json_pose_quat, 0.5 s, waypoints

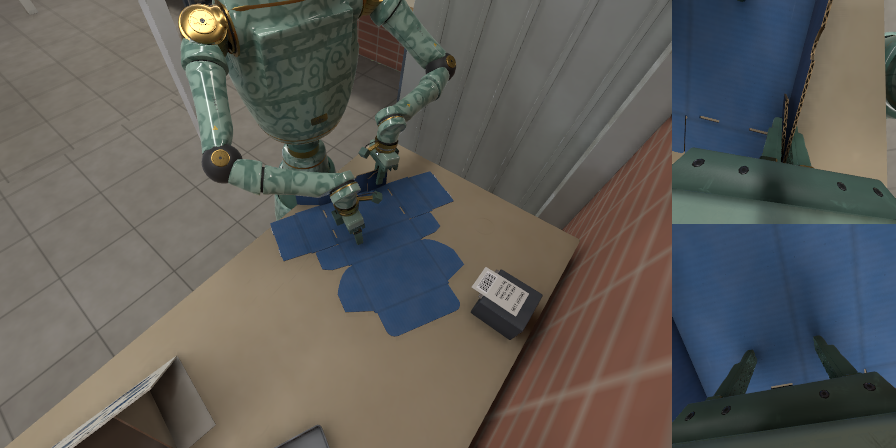R 457 -77 16, 3 17 -99, 98 -17 0, 80. L 349 95 41, 6 -15 -99, -98 16 -8, 8. Base. Camera 917 -411 836, -50 30 -81, 54 84 -2
{"right": {"position": [0.457, -0.077, 0.016], "rotation": [0.055, -0.763, -0.640, -0.065], "gripper": 0.080}, "left": {"position": [0.349, 0.095, 0.041], "rotation": [0.026, 0.642, -0.763, 0.076], "gripper": 0.008}, "base": [0.000, 0.000, 0.000]}

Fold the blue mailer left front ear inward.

{"right": {"position": [0.458, -0.077, 0.016], "rotation": [0.054, -0.764, -0.639, -0.065]}, "left": {"position": [0.349, 0.096, 0.040], "rotation": [0.029, 0.641, -0.763, 0.075], "gripper": 0.000}}
